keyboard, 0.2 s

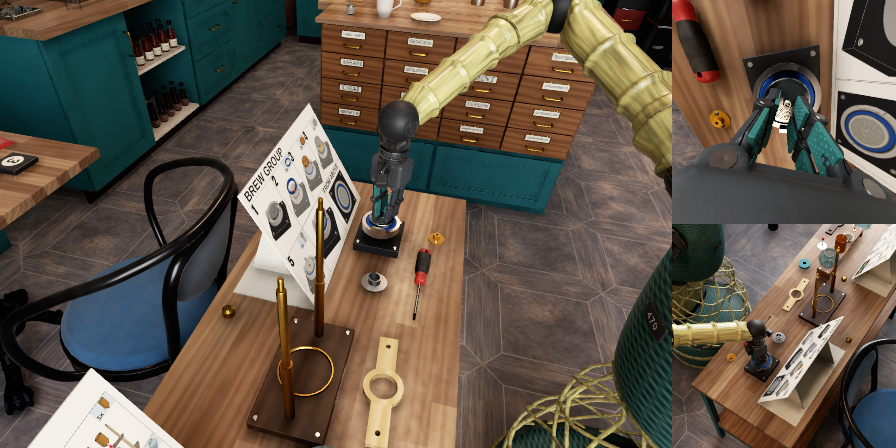R 140 631 842, -1 100 0, -76 -1 65, 20. Camera 718, 2 63 78, 100 -3 0

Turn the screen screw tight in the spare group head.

> a4 w3 i1 q21
